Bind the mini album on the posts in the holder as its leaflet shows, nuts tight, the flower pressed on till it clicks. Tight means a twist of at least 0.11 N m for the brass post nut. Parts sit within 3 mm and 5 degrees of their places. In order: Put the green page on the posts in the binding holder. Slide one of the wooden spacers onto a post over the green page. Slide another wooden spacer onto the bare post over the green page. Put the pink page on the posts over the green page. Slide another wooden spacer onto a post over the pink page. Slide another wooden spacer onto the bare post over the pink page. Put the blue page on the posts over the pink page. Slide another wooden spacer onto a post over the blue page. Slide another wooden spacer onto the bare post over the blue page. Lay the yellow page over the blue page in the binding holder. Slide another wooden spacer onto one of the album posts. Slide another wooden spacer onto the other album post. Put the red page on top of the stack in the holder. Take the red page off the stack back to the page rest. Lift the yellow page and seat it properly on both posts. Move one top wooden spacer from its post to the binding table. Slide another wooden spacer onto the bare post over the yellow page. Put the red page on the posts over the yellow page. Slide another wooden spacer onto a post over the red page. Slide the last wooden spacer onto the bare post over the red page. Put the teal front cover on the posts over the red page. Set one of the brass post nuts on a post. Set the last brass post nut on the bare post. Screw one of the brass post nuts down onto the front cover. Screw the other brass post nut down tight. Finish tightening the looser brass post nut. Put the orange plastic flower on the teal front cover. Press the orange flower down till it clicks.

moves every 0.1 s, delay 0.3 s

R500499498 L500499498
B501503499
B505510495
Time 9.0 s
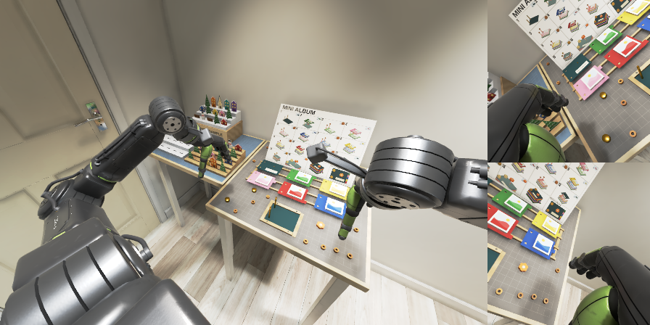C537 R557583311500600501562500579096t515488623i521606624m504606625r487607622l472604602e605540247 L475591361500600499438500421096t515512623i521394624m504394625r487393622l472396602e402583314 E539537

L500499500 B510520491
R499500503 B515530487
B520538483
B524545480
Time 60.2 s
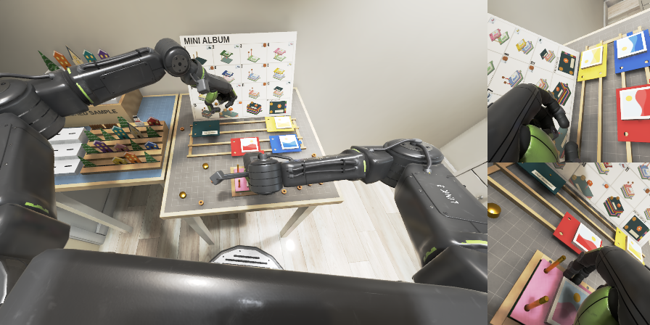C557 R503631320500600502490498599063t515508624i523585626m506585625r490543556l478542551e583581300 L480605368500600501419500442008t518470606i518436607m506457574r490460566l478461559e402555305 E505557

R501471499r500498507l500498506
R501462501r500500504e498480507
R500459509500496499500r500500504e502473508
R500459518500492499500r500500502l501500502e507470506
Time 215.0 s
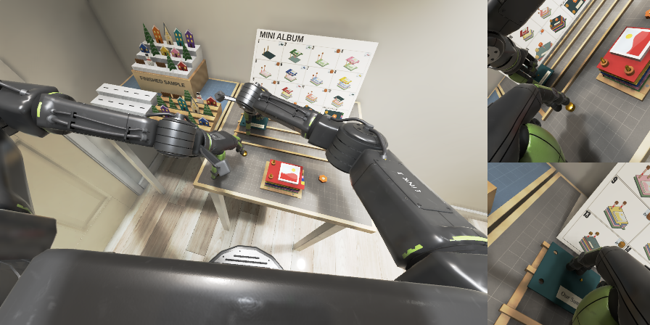C557 R505632381500600498526502597093t515493625i524600626m506603625r490540566l479539560e556577307 L486615321500600501438501421096t515512623i524394624m506394625r490460566l478461560e396547301 E505557

R505495515502500500500m500501500
R505496513502500500500
R503497507
R502498502
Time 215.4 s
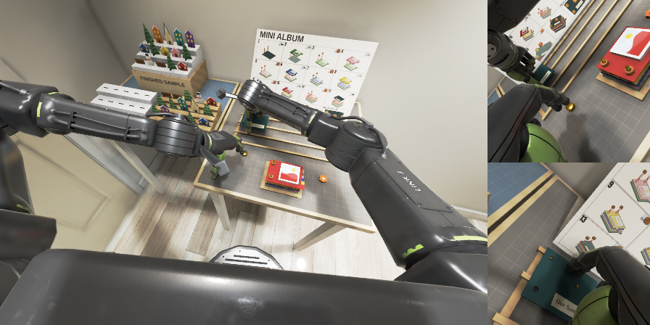C557 R506631384500600498526502597091t515494625i524600626m507598626r490540566l479539560e556576307 L486615321500600501438501421096t515512623i524394624m506394625r490460566l478461560e396547300 E505557

hold
hold
hold
hold
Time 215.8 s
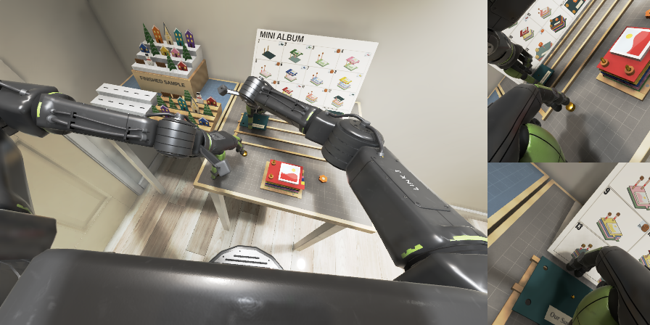C557 R507630388500600500526500597092t515494625i524600626m507599626r490540566l479539560e554575307 L486615321500600501438501421096t515512623i524394624m506394625r490460566l478461560e396547300 E505557

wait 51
R501500499
R502504503500499500500
R503508506501498499500
R502510504
R501510500
R501505499
hold
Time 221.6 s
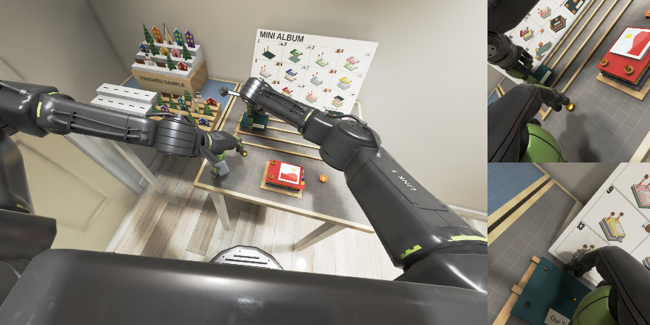C557 R508632390500600500524500597092t515493625i524600626m507599626r490540566l479539560e552576307 L486615321500600501438501421096t515512623i524394624m506394625r490460566l478461560e396547300 E505557

hold
Rt500504500i500496500m500496500
hold
Ri500497500
Rt500499500i500501500m500499500
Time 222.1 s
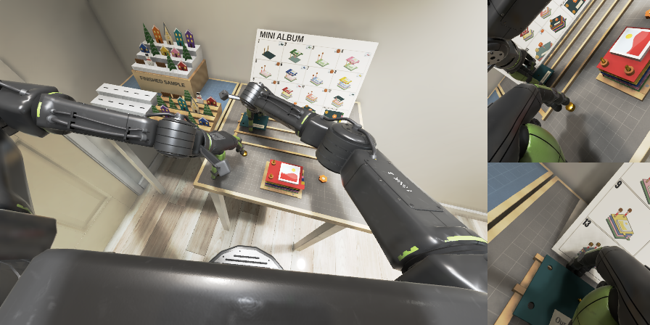C557 R508635390501600501524499597092t515493625i524600626m507599625r490540566l479539560e551577306 L486615321500600501438501421096t515512623i524394624m506394625r490460566l478461560e396547300 E505557

Rt500505501i500498500m500497500r500500499l500500499
Rt500510501i500496500m500494500r500500497l500500497
Rt500512501i500495501l501500497
R501494499t500510501i500495501m500494500r500500497
R502489498m500493500r500500497l501501498e504493502
R505484493r500500497l500500498
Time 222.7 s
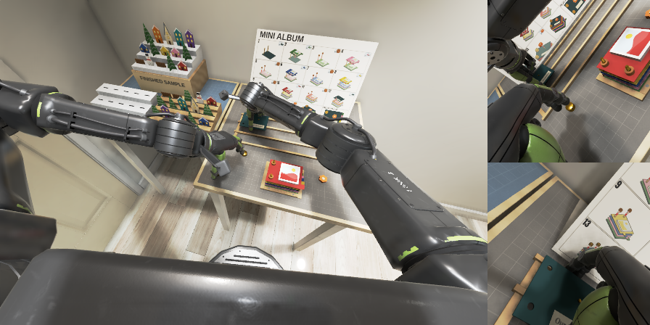C557 R508635390501600501524499597082t515499625i524595626m507596625r490540565l479539559e551577306 L486615321500600501438501421096t515512623i524394624m506394625r490460566l478461560e396547300 E505557

R511481485r500500497l500500498
R520482472r500500497l500500498
R527485461499500501500
R528488455t500510501r500501497l500501498e551501488 L501499499500500500500
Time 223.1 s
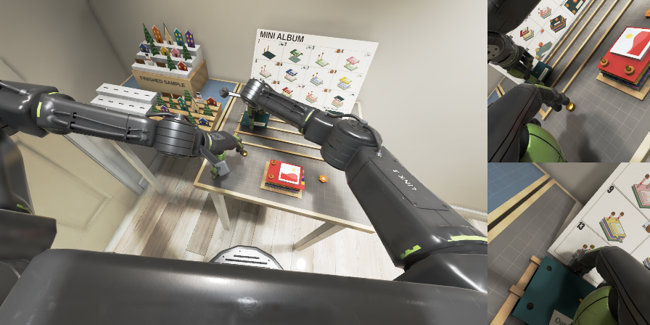C557 R508631389501600501524499597081t515499625i524595626m507595625r490540561l479540555e554575307 L486615321500600501438501421096t515512623i524394624m506394625r490460566l478461560e396547300 E505557

R526489453e546499486
R522490451e540499485
R519491449r499501499l500501499
R517490449
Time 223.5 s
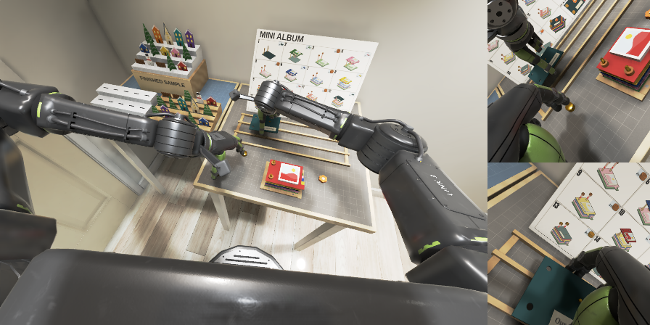C557 R517625377500600501524499597081t515499625i524595626m507595625r491540559l479540553e576576304 L486615321500600500438501421096t515512623i524394624m506394625r490460566l478461560e396547300 E505557

R516491449
R514492448r500502499e525499484
R513492448e521498485
R512492448e518500485
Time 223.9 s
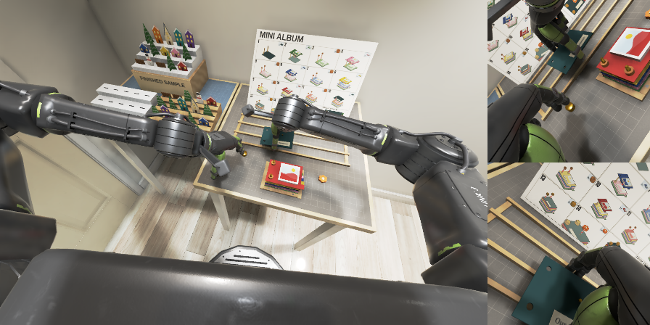C557 R527621355500600501524499597081t515499625i524595626m507595625r490541557l478541552e592576297 L486615321500600500438501421096t515512623i524394624m506394625r490460566l478461560e396547300 E505557

R511495451e515501486
R508502465
R504507481
R501506492499501500500
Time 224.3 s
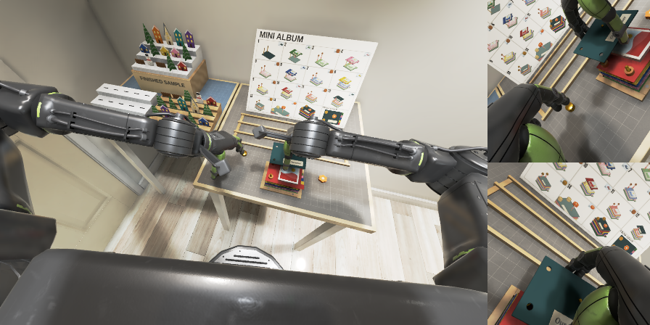C557 R534617331500600501524499597081t515499625i524595626m507595625r490543556l478542551e603576290 L486615321500600500438501421096t515512623i524394624m506394625r490460566l478461560e395547301 E505557

hold
hold
hold
hold
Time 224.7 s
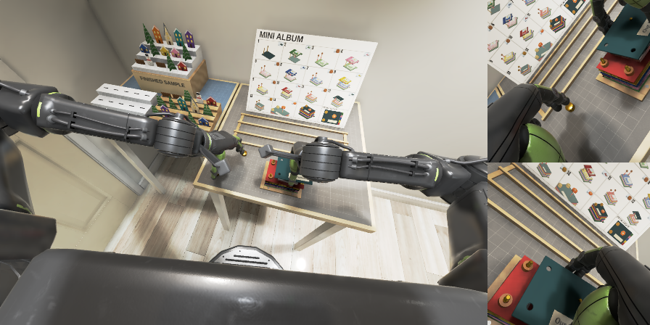C557 R536619321500600501525499597081t515499625i524595626m507595625r490543556l478542551e606577287 L486615321500600500438500421096t515512623i524394624m506394625r490460566l478461560e395547301 E505557

hold
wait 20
Rt501510501i499495500
hold
hold
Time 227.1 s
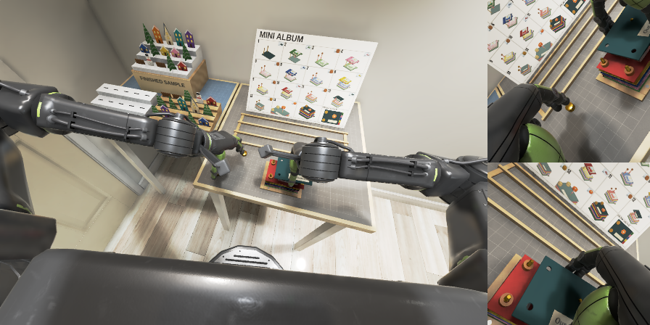C557 R536619321500600500525500597081t515499625i524595626m507595625r490543556l478542551e606577287 L486615321500600500438500421096t515512623i524394624m506394625r490460566l478461560e395547301 E505557

hold
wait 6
R495499501500500501500 Lt500496501i500503501m500503500
R489500502500500502500 Lt500483501i500516501m500512500
R487502502500499503500 L501501502500503500500i500516501m500513500
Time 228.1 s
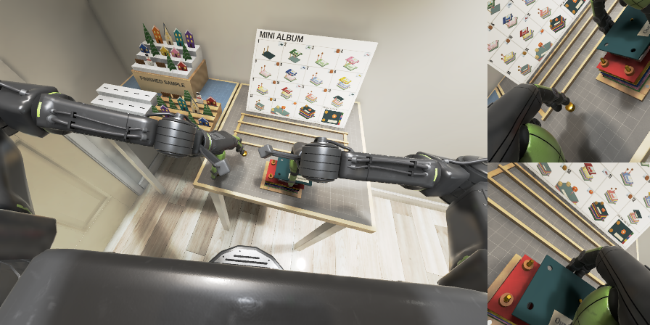C557 R536619321500600500525500597081t516499625i523595625m507594625r490543556l478542551e606577287 L486615321500600500438500421096t515512623i524394624m506394625r490460566l478461560e395547301 E505557

R489502502501499503500 L503503507500506500500t500488500i500512500m500512500
R494501501 L507505513500510500500t500487500i500512500m500512500
R497501500t499510501i500496501 L509507518499513500500t500485500i500512500m500512500
L510508521500515500500t500486500i500512500m500512500
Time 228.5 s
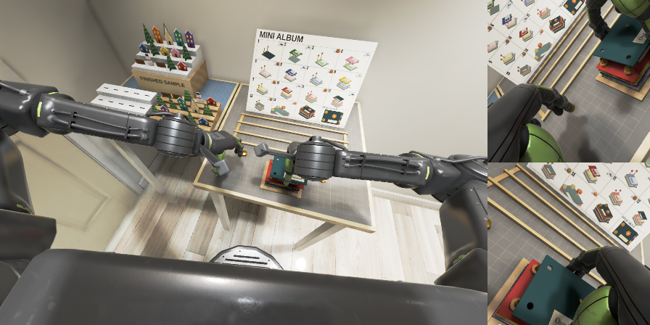C557 R532620322497600500524501597081t516499625i523595625m507594625r490543556l478542551e603579288 L486615322500600500437500422077t515498624i523408625m506404625r490460566l478461560e396547301 E505557

L511508522500516500500t500490500i500511500m500512500
L511509522500517500500t500498500i500505500m500510500
L511508523500517500500t500498500i500504500m500505500
L510508522501516500500t500500499m500500499e520496511
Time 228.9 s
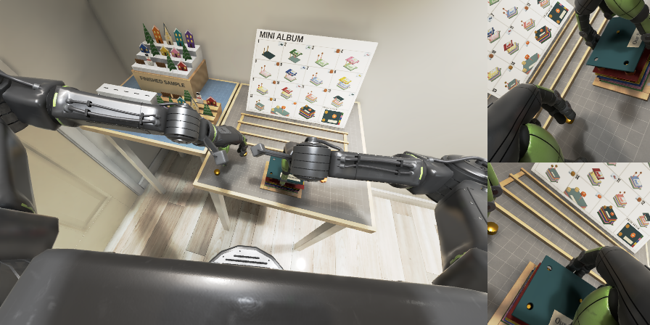C557 R530621322496600501524500597081t515499625i523595626m507594625r490543556l478542551e602580289 L489618328500600499426499433050t515484624i524421625m506418625r490460566l478461560e398546303 E505557

L509508520501516499500t500494499i500504499m500501499r500500499l501500499e516503509
L508509516500514499500t500499500i500501500m500501500r499500500l501500500e513514508
L506511513500511500500t500496500i500502500m500503500r500500499l500500499e510518506
L504512509501507500500t500501501i500499501m500501501r500500501l500500501
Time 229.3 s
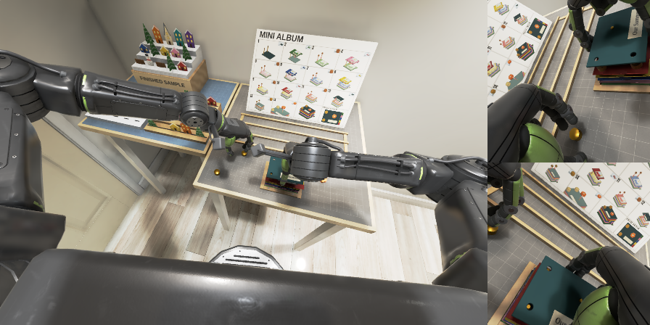C557 R530621322496600501524500597081t515499625i523595626m507594625r490543556l478542551e602580288 L494623340499600499410499457035t515478624i524429625m506428625r490460566l478461560e407544308 E505557

L502513504i500499500
L501506502
L500502499
hold
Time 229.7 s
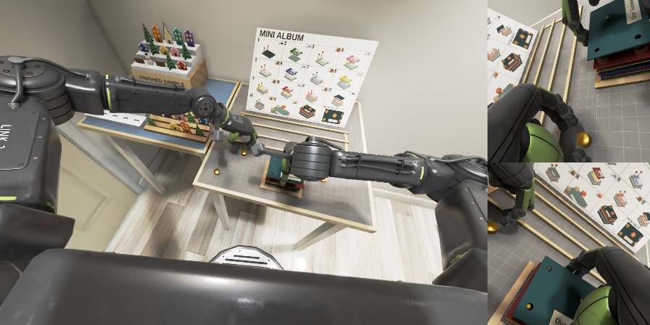C557 R530620322496600501524500597081t515499625i523595626m507594625r490543556l478542551e602580289 L497626346500600499404499472030t515475624i524431625m506430625r490460565l479461559e411549310 E505557

hold
R500500499500501501500
R500500499500502502500e502498498
R500501500
